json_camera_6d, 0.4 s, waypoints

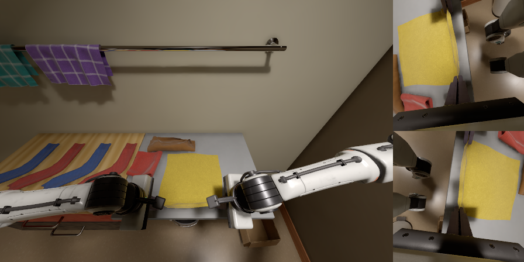R 86 267 478, -17 55 82, 0 -83 56, 2. L -135 270 477, 17 55 82, 1 83 -56, 2. Base. Head 0 42. Camera 1304, 0 -74 -67
{"right": {"position": [0.086, 0.267, 0.478], "rotation": [-0.986, -0.092, -0.142, -0.003, -0.829, 0.559], "gripper": 0.002}, "left": {"position": [-0.135, 0.270, 0.477], "rotation": [0.986, -0.103, -0.134, 0.011, 0.828, -0.561], "gripper": 0.002}, "base": [0.000, 0.000, 0.000], "head": [0.002, 0.733]}

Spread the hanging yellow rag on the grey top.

{"right": {"position": [0.086, 0.269, 0.477], "rotation": [-0.985, -0.094, -0.142, -0.003, -0.824, 0.566], "gripper": 0.016}, "left": {"position": [-0.135, 0.271, 0.476], "rotation": [0.986, -0.104, -0.133, 0.010, 0.823, -0.568], "gripper": 0.017}, "base": [0.000, 0.000, 0.000], "head": [0.001, 0.733]}
